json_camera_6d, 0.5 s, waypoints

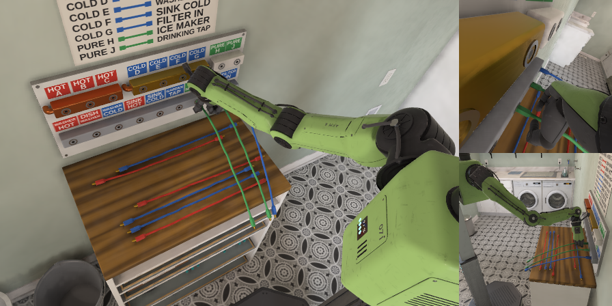R -89 -144 1197, -44 49 75, 77 -22 60, 10, tips 17 29 107, 18 65 108, 7 43 73, -10 40 66. Base. Camera 1904, 13 -59 -80
{"arm": {"position": [-0.089, -0.144, 1.197], "rotation": [-0.460, -0.844, 0.276, 0.770, -0.225, 0.597], "gripper": 0.010, "thumb": [0.017, 0.029, 0.107], "index": [0.018, 0.065, 0.108], "middle": [0.007, 0.043, 0.073], "ring": [-0.010, 0.040, 0.066]}, "base": [0.000, 0.000, 0.000]}

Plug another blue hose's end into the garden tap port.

{"arm": {"position": [-0.070, -0.165, 1.165], "rotation": [-0.459, -0.846, 0.270, 0.789, -0.249, 0.562], "gripper": 0.010, "thumb": [0.017, 0.029, 0.106], "index": [0.017, 0.064, 0.108], "middle": [0.007, 0.043, 0.074], "ring": [-0.010, 0.040, 0.066]}, "base": [0.000, 0.000, 0.001]}
